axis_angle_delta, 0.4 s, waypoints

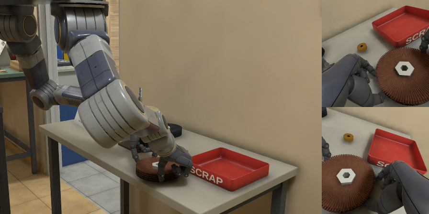R 349 -233 22, 5 34 -94, 99 -15 0, 25, tips 15 19 125, 15 75 125, 6 43 74, -10 40 66, -21 39 59. L 371 -88 21, -5 -34 -94, -99 14 0, 25, tips 15 -19 124, 15 -75 126, 6 -43 74, -10 -40 66, -22 -39 60. Base. Camera -326 -976 473, 63 74 -23, 76 -64 2

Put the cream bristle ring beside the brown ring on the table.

right position: 0.0 -1.1 14.5; rotation: -0.08 0.10 0.99 0.1; gripper: 2.4; thumb: 0.0 0.0 0.0; index: 0.0 -0.1 0.1; middle: 0.0 0.0 0.0; ring: 0.0 0.0 0.0; little: 0.0 0.0 0.0
left position: 0.3 1.1 14.5; rotation: -0.03 0.31 -0.95 0.1; gripper: 2.5; thumb: 0.0 0.0 0.0; index: 0.0 0.0 0.0; middle: 0.0 0.0 0.0; ring: 0.0 0.0 0.0; little: 0.0 0.0 0.0
base: 0.0 0.0 0.0
